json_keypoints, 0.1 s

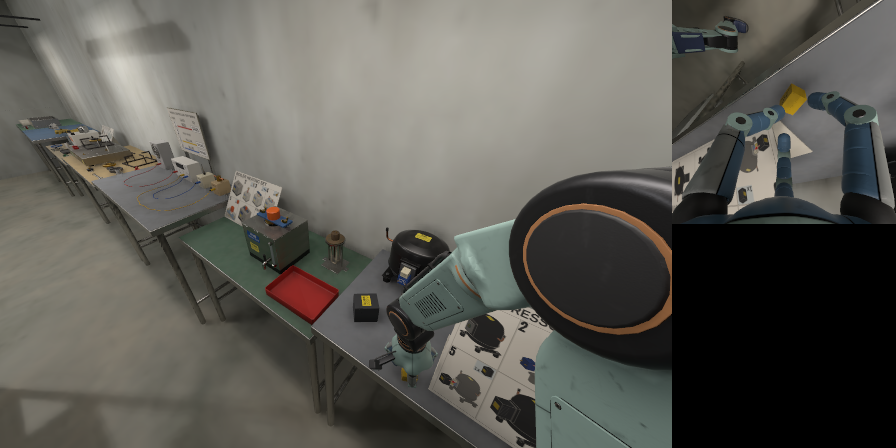R 335 -15 66, 3 -17 -98, 95 -30 8, 41, tips 0 -8 147, 34 19 147, -34 20 147. Base. Camera 61 201 699, 83 -8 -55, -10 -99 0
{"arm": {"points": [332.3, 5.6, 183.8, 306.1, -5.9, 63.3, 364.5, -24.1, 67.9], "thumb": [0.0, -7.7, 146.9], "index": [33.8, 19.4, 147.1], "middle": [-34.1, 19.8, 147.2]}, "base": [0.0, 0.0, 0.000]}

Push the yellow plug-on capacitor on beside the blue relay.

{"arm": {"points": [332.4, 5.6, 182.8, 306.1, -5.9, 62.3, 364.5, -24.2, 66.9], "thumb": [0.0, -7.6, 146.9], "index": [34.5, 20.0, 147.5], "middle": [-34.2, 19.2, 147.3]}, "base": [-0.2, 0.1, 0.000]}
